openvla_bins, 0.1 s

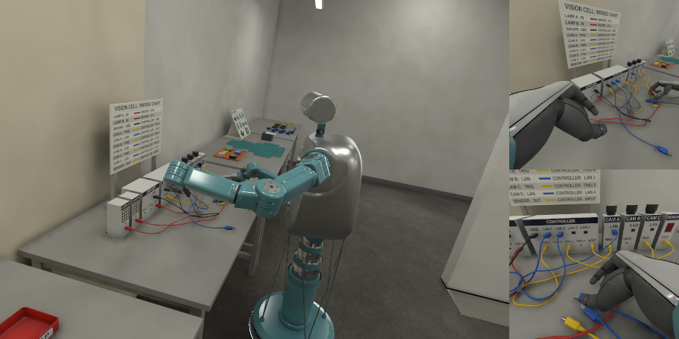R -193 123 1613, -49 82 -31, -81 -29 51, 14, tips 15 26 124, 15 67 125, 6 43 74. L -261 85 1110, 25 57 78, 83 28 -48, 12, tips 15 -28 125, 15 -66 125, 6 -44 74. Base. Camera 694, 14 -94 -31

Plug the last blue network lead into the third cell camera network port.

125 131 124 128 128 128 36 128 128 128 128 128 128 128 128 128 128 128 128 128 128 128 32 128 128 128 128 128 128 128 128 128 128 128 128
